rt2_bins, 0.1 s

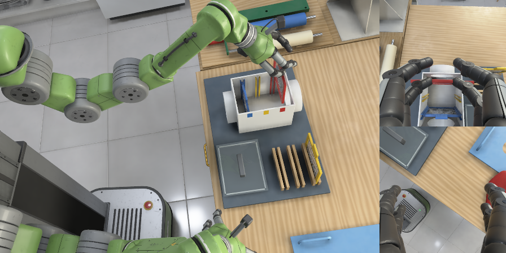R 587 -182 158, 20 28 -94, 68 -73 -7, 126, tips 18 -74 147, 18 74 147, -18 74 147, -18 -74 147. L 745 259 269, 64 8 -76, 12 -99 0, 31, tips 18 23 147, 18 -23 147, -18 -24 147, -18 24 147. Base. Camera 622 -341 1064, -14 46 -88, 99 1 -16

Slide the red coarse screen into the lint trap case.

0 128 128 128 128 128 128 0 128 128 128 128 128 128 128 128 128 128 128 128 128 128 122 128 128 128 193 128 128 128 128 128 128 128 128 128 128 128 128 128 128 128
